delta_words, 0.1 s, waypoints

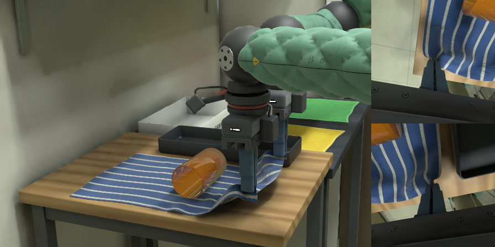R 167 339 985, 0 100 0, 43 0 90, 3. L 89 339 823, 1 100 0, 43 0 90, 2. Camera 1260, -1 28 96, 100 4 0

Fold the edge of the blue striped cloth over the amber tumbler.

R left 3 up 7 away 2 tipaway 0 open 3 L left 3 up 7 away 2 tipaway 0 close 2
